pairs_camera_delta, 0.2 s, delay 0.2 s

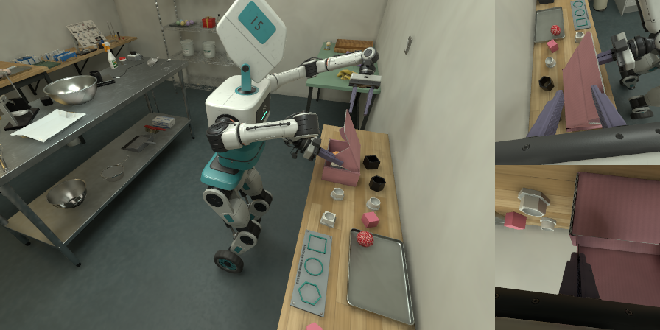R 428 -14 1124, 88 47 -6, 38 -63 68, 2. L 513 -248 1130, -20 98 5, -94 -20 28, 54. Base. Camera 852, -3 -76 -65

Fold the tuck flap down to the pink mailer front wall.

R: position x=+0 y=+1 z=+1 rotation rx=+0.2 ry=-0.2 rz=+0.3 grip=+1 | L: position x=-25 y=+26 z=+26 rotation rx=-0.1 ry=-0.3 rz=-0.3 | base forward=+0 left=+0 turn_left=+0.0
